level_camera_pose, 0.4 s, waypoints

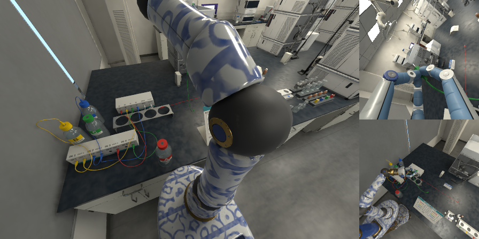R 38 59 609, 39 13 91, -4 99 -13, 1, tips 0 -4 139, 11 2 143, -10 2 143. Base. Camera 796, 0 75 66, 100 0 0
R510515402539513591496599487001t500500500i500500500m500500500 B500500500

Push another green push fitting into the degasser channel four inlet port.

R509515402538513591496599488019t500514491i471487475m529487475 B504574501
